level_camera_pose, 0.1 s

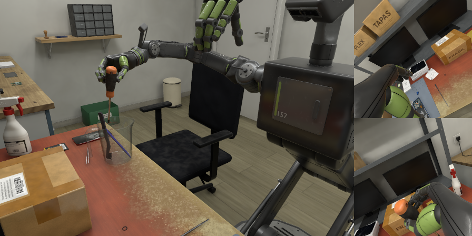R -208 200 783, 0 43 -90, -99 -10 -5, 25, tips 14 26 124, 23 66 125, 5 67 125, -10 43 56, -22 42 50. L 88 64 536, 0 100 0, 80 0 61, 96, tips 15 12 123, 21 -106 124, 4 -106 125, -13 -107 122, -28 -104 102. Camera 510, 0 39 92, 100 0 0
R448550446500543410401490495025t500500500i500500500m500500500r500500500l500500500 L522516384500600500580500561096t500500500i500500500m500500500r500500500l500500500

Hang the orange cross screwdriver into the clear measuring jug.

R449560447500543410401489495011t503540482i498478492m500481492
